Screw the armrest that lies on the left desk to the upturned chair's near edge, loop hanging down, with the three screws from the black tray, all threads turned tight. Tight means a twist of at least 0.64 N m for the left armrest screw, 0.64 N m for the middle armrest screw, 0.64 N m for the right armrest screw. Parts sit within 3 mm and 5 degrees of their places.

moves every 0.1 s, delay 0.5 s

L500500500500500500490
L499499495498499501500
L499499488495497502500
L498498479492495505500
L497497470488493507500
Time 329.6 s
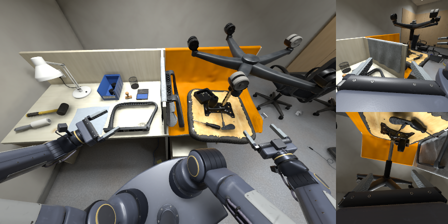C552 R604615318492520598404526487110e562561215 L433607327573507568567509426110e401537247 E474553

L495496463486491508500
L495496460485490508500
L495496460484490508500
L494496460485489508500
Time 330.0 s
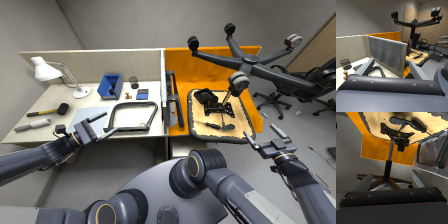C553 R604615318492520598404526487110e562561215 L432607322570514570570507429100e406534239 E474553

L494496462486489508500
L494496464486489508500
L495497469488491507500
L496498478492493504500
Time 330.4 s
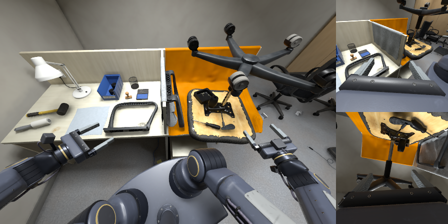C552 R604615318492520598404526487110e562561215 L430605306556538573579501439100e423531210 E474553

L497499488495496502500
hold
hold
hold
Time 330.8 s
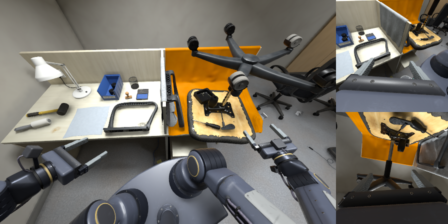C552 R604615318492520598404526487110e561561216 L427603290539558572588500453100e446538190 E474553

hold
hold
L499500502
hold
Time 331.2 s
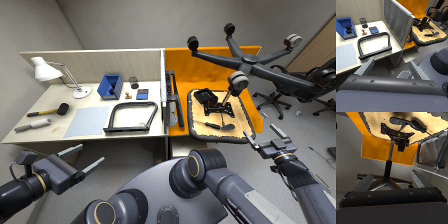C552 R604615318492520598404526487110e562561216 L427603286535561571590500456100e452540188 E474553

hold
hold
B500499499
B499495491
B498487478
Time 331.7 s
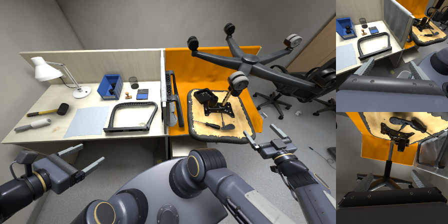C552 R604615318492520598404526487110e562561216 L427603287535561571590500456100e451540188 E474553

B496479464
B494471452
B492465441
L502499501 B491462434
B490459428
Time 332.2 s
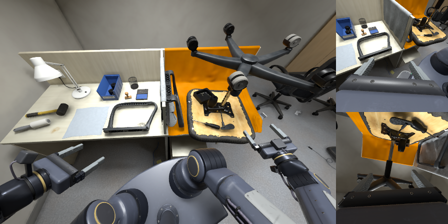C552 R604615318492520598404527487110e563561215 L427603287535561571590500456100e452540189 E474553

B490458429
B491459430
B492463435
B492467442
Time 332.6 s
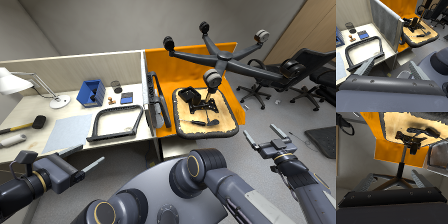C552 R604615318492520598404526487110e563561214 L427603287535561571590500456100e452540190 E474553

B494473454
B496480467
B498488480
B501494493
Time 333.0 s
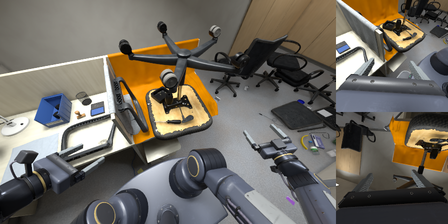C552 R604615318492520598404526487110e562561214 L427603287535561571590500456100e452540189 E474553

B506490499
B512479501
B518466501
B524455500
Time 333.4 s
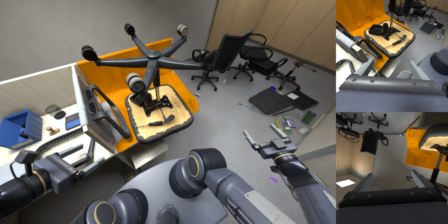C552 R604615318492520598404526487110e561561215 L426603287535561571590500456100e451540188 E474553

B527450499
R500500501 B528449500
B527451500
B523457500
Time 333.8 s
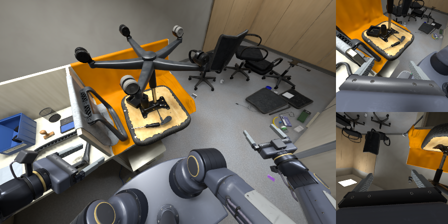C552 R604615318492520598404527487110e564561219 L427603287535561571590500456100e454540192 E474553

B518466500
B513476500
hold
hold
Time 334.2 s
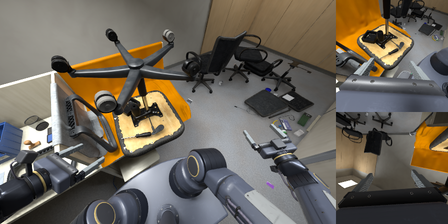C552 R604615318492520598404526487110e563561218 L427603287535561571590500456100e453540190 E474553

hold
hold
hold
hold
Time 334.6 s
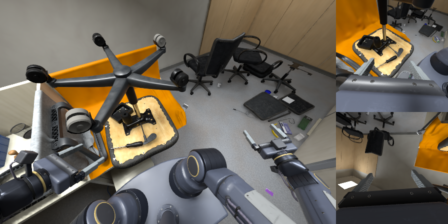C553 R604616318492520598404526487110e561560215 L426603286535562571590500456100e451540187 E474553

hold
hold
R499501501 L499501501
R499506501e500506500 L499506501e500506500
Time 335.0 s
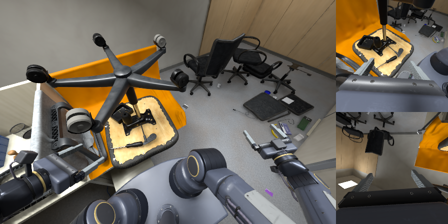C552 R604615318492520598404526487110e562561216 L427603287535561571590500456100e452540188 E474553

R500512501e500513500 L500513501e501514500
R500518500e500519500 L500519500e501519500
R499523500e502522499 L499524500e499520500
R499525501e503524499 L499525501e497520501
R499524501e502523499 L500523501e498520501
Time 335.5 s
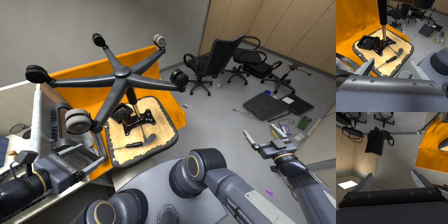C552 R604616318492520598404526487110e562561215 L427603287535561571590500456100e451540188 E474553

R500520500e500520500 L500520501e501520500
R500518500e499519501 L499519501e501521500
R499520501e500520500 L499521501e500521500
R499521501e500521500 L499521500e500521500
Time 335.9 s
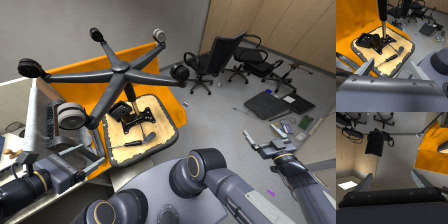C552 R604616318492520598404526487110e562563215 L427604287535561571590500456100e451540189 E474553

R500520501e500520500 L499520500e500520500
R500519501e500520500 L499519501e500520500
R499520501e500520500 L500520501e500521500
R499519500e499520500 L500520501e501521499
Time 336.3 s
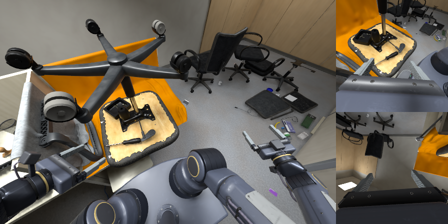C552 R604617318492520598404526487110e562563215 L427604287535561571590500456100e451540189 E474553

R499516500e497517501 L500516500e502522499
R500509500e496511502 L499509500e503517498
R500503501
hold
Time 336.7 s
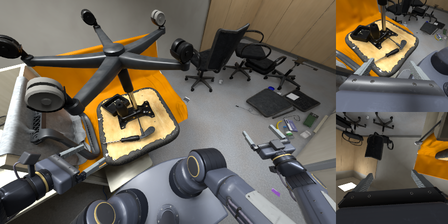C552 R604617318492520598404526487110e563563215 L427604287535561571590500456100e451540189 E474553

hold
L500501501
hold
R499500501
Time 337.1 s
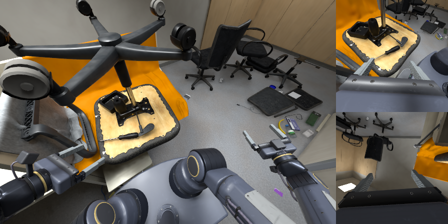C552 R604615318492520598404526487110e561560216 L427603287535561571590500456100e452540188 E474553

R497498504500499500500
R492493509500497500500
R486489516499494500500e503496505
R479485522499491500500e505496506
R472481527499489500500e507494508
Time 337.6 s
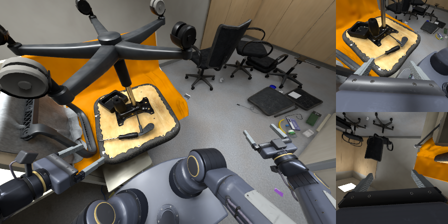C552 R604615318492520598404526487110e562561216 L427603287535561571590500456100e452540188 E474553

R465479530498488500500e507492511
R456479531498485500500e508491513
R447479531497483500500e509490515
R439480529495482500500e509490516
